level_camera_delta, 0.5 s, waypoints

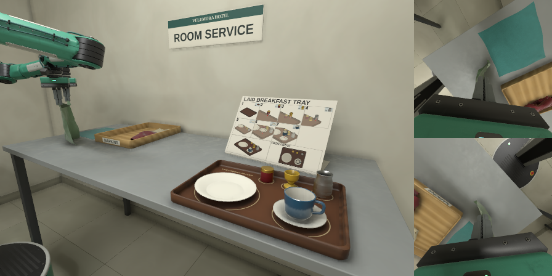R -734 102 1080, 0 100 0, -93 0 -37, 2. L -816 102 1278, 0 100 0, 93 0 36, 2. Base. Camera 335, 0 25 97, 100 0 0

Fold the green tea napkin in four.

R509473525501477500498 L471476508500476500498 B500500500
